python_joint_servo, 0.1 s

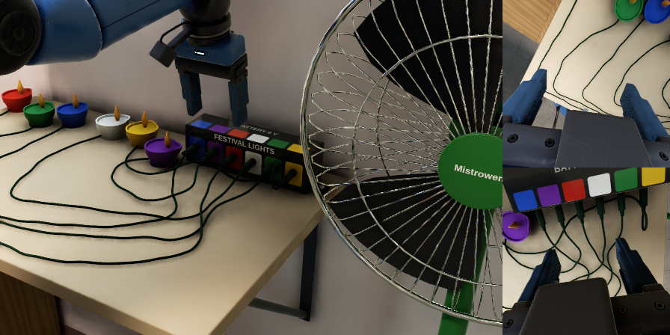R joints 30 2 97 1 -89 -6, 437 -416 143, 16 -7 -98, -41 -91 0, 71. L joints -20 28 77 0 -105 20, 568 41 228, 0 0 -100, 0 -100 0, 94. Torso joints 805. Base. Camera -432 -538 505, 88 7 -46, 9 -100 2
right.servo_j([0.520, 0.041, 1.690, 0.015, -1.558, -0.097])
right.gripper.move(0.071)
left.servo_j([-0.342, 0.487, 1.341, 0.000, -1.829, 0.345])
left.gripper.move(0.094)
torso.move(0.805)
base.move(0.000, 0.000, 0.000)

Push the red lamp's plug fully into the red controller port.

right.servo_j([0.532, -0.004, 1.804, 0.023, -1.589, -0.107])
right.gripper.move(0.094)
left.servo_j([-0.343, 0.488, 1.340, 0.000, -1.828, 0.345])
